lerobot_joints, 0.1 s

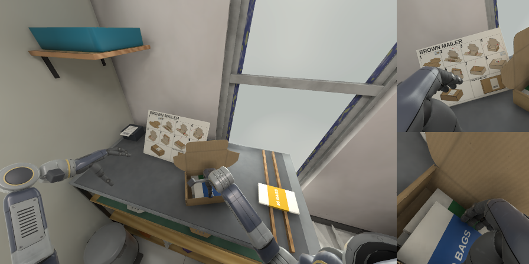R joints 26 16 -52 104 -2 -83 26, 469 -96 888, -5 0 -100, 100 3 -5, 78, tips 15 0 125, 21 92 125, 4 93 125, -12 94 122, -27 96 106. L joints 59 35 -28 102 74 -93 -14, 472 262 1079, 10 -52 -85, -89 34 -31, 96, tips 15 12 123, 21 -106 124, 4 -106 125, -12 -107 121, -28 -105 102. Torso joints 636. Base. Camera 119 -8 1510, 78 -9 -62, -11 -99 0
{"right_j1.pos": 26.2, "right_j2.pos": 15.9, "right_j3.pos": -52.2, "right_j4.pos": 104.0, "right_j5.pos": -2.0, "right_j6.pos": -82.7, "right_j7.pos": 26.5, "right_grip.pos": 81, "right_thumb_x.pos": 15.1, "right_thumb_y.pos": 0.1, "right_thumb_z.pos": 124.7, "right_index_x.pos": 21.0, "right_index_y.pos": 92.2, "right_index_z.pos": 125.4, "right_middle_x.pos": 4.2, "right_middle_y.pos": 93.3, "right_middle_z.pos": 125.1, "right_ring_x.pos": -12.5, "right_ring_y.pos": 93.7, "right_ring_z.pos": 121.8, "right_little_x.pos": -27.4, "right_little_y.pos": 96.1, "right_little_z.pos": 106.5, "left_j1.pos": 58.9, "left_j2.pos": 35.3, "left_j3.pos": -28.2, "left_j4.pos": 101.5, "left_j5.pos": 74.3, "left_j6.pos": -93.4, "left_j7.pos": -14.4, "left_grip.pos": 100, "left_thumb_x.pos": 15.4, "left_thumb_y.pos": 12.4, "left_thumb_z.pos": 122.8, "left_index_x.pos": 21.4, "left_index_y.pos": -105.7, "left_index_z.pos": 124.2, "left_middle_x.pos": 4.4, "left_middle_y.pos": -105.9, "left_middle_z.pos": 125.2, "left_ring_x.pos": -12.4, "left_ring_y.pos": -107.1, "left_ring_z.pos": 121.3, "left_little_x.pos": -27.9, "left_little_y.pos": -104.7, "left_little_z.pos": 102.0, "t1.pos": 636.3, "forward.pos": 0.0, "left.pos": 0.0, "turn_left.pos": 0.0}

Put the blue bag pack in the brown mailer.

{"right_j1.pos": 26.8, "right_j2.pos": 15.2, "right_j3.pos": -52.1, "right_j4.pos": 105.1, "right_j5.pos": -2.4, "right_j6.pos": -83.5, "right_j7.pos": 26.0, "right_grip.pos": 62, "right_thumb_x.pos": 15.2, "right_thumb_y.pos": 10.1, "right_thumb_z.pos": 124.7, "right_index_x.pos": 21.0, "right_index_y.pos": 82.2, "right_index_z.pos": 125.4, "right_middle_x.pos": 4.3, "right_middle_y.pos": 82.3, "right_middle_z.pos": 125.1, "right_ring_x.pos": -12.5, "right_ring_y.pos": 82.8, "right_ring_z.pos": 121.8, "right_little_x.pos": -27.4, "right_little_y.pos": 89.1, "right_little_z.pos": 109.5, "left_j1.pos": 58.9, "left_j2.pos": 35.3, "left_j3.pos": -28.1, "left_j4.pos": 101.5, "left_j5.pos": 74.4, "left_j6.pos": -93.4, "left_j7.pos": -14.4, "left_grip.pos": 100, "left_thumb_x.pos": 15.4, "left_thumb_y.pos": 12.5, "left_thumb_z.pos": 122.8, "left_index_x.pos": 21.3, "left_index_y.pos": -105.9, "left_index_z.pos": 124.3, "left_middle_x.pos": 4.4, "left_middle_y.pos": -106.1, "left_middle_z.pos": 125.2, "left_ring_x.pos": -12.8, "left_ring_y.pos": -106.8, "left_ring_z.pos": 121.1, "left_little_x.pos": -27.6, "left_little_y.pos": -104.1, "left_little_z.pos": 102.5, "t1.pos": 636.3, "forward.pos": 0.0, "left.pos": 0.1, "turn_left.pos": 0.0}
